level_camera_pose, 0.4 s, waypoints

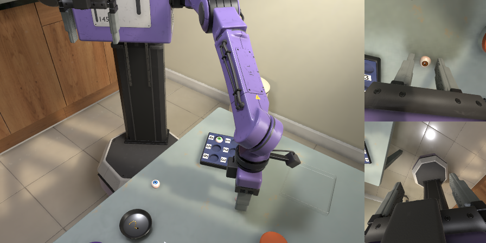R -210 263 646, 0 100 0, -100 0 4, 94. L 150 554 396, 0 100 0, -20 0 -98, 42. Camera 1331, 1 63 77, 100 -1 0
R447566411500600500400500504094 L537639349500600500480500402042

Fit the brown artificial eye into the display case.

L537639349500600500480500402034
